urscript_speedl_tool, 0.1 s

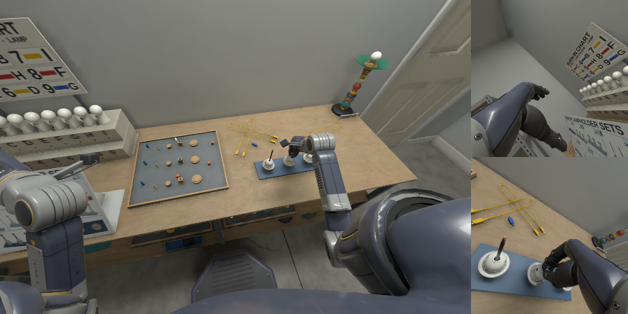R 262 608 460, -1 100 0, 8 0 100, 0, tips 14 40 124, 24 52 125, 6 56 126, -10 40 60, -21 40 54. L -521 319 195, -76 62 19, 54 77 -36, 96, tips 15 12 123, 21 -106 124, 4 -106 125, -13 -107 122, -28 -104 102. Base. Head -11 54. Camera 711, 0 81 59, 100 0 0

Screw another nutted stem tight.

speedl(in_tool([0.000, 0.000, 0.000, -0.02, -0.03, 2.07]), a=5) # right
rq_move(254) # right
set_thumb([0.000, 0.000, 0.000]) # right
set_index([0.000, 0.000, 0.000]) # right
set_middle([0.000, 0.000, 0.000]) # right
set_ring([0.001, 0.010, -0.015]) # right
set_little([-0.008, -0.001, -0.019]) # right
speedl(in_tool([0.000, 0.000, 0.000, 0.00, 0.00, 0.00]), a=5) # left
rq_move(0) # left
set_thumb([0.000, 0.000, 0.000]) # left
set_index([0.000, 0.000, 0.000]) # left
set_middle([0.000, 0.000, 0.000]) # left
set_ring([0.000, 0.000, 0.000]) # left
set_little([0.000, 0.000, 0.000]) # left
set_base([0.000, 0.000, 0.00])
set_head([0.00, 0.00])
